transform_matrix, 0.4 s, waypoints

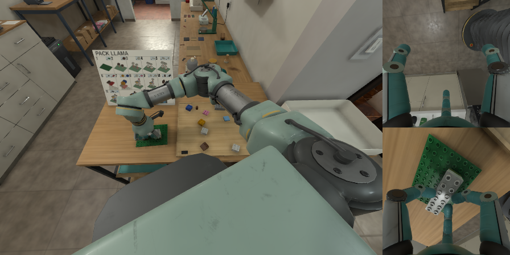R 470 5 889, 12 -6 -99, -92 36 -14, 28, tips 0 -30 133, 13 12 129, -13 12 129. L 290 449 1166, 0 0 -100, 0 -100 0, 142, tips 0 82 147, 71 -41 147, -71 -41 147. Base. Head -27 56. Camera 88 -29 1439, 50 -25 -83, -45 -89 0
right matrix: -0.365 -0.923 0.123 0.470 -0.931 0.360 -0.061 0.005 0.012 -0.137 -0.990 0.889; gripper: 0.028; thumb: 0.000 -0.030 0.133; index: 0.013 0.012 0.129; middle: -0.013 0.012 0.129
left matrix: 1.000 0.001 -0.001 0.290 0.001 -1.000 -0.002 0.449 -0.001 0.002 -1.000 1.166; gripper: 0.142; thumb: 0.000 0.082 0.147; index: 0.071 -0.041 0.147; middle: -0.071 -0.041 0.147
base: 0.000 0.000 0.000
head: -0.468 0.978

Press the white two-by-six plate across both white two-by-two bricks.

right matrix: -0.364 -0.923 0.121 0.469 -0.931 0.359 -0.062 0.004 0.014 -0.136 -0.991 0.883; gripper: 0.012; thumb: 0.000 -0.021 0.129; index: 0.013 0.007 0.128; middle: -0.013 0.007 0.129
left matrix: 1.000 0.001 -0.002 0.290 0.001 -1.000 -0.001 0.449 -0.002 0.001 -1.000 1.166
